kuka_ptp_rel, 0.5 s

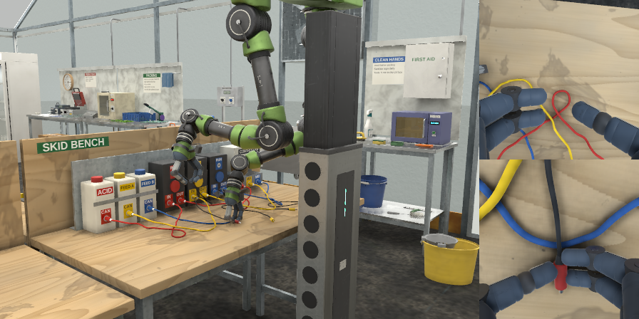R joints -54 -3 74 35 -53 111, 260 98 1, 2 -7 -100, 27 -96 7, 4, tips 0 -10 127, 12 10 130, -12 12 130. L joints 10 -21 123 -43 -103 -115, 262 334 203, -26 0 -97, 0 100 0, 24, tips 0 21 130, 12 -20 130, -12 -20 130. Torso joints 829. Base. Camera -920 1420 546, 65 -74 -16, -75 -66 0

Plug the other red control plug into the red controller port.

R: PTP_REL {A1 7.34, A2 -7.53, A3 22.33, A4 1.49, A5 -19.24, A6 -11.85}
R: GRIP(0.0)
L: PTP_REL {A1 0.04, A2 0.03, A3 -0.07, A4 0.01, A5 0.04, A6 -0.01}
L: GRIP(23.9)
